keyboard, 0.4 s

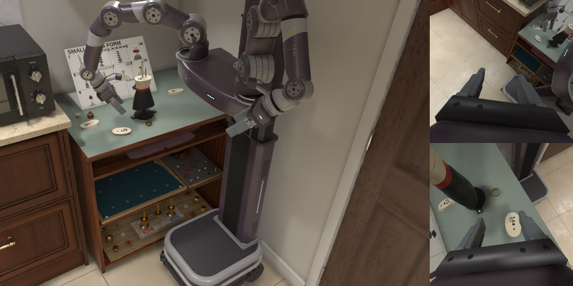R -352 960 1593, 54 83 17, 31 0 -95, 73. L 110 650 1015, -68 70 22, 32 1 95, 69. Base. Camera 1884, 4 58 81, 100 -7 0

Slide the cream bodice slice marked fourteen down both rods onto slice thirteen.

R> a2 f44 s19 e3
